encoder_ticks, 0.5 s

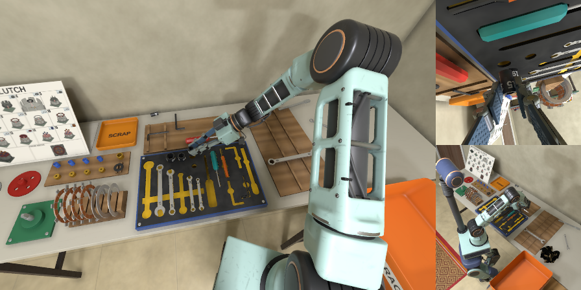R joints -6 52 19 101 53 53 39, 388 374 77, -38 72 -58, -89 -46 0, 22. Torso joints 351. Base. Camera -9 157 679, 58 18 -80, 30 -96 0
1980,2639,2261,3202,2646,2647,2495,22,351,0,0,2048

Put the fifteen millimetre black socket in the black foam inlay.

1982,2656,2259,3198,2646,2641,2484,14,351,0,0,2048
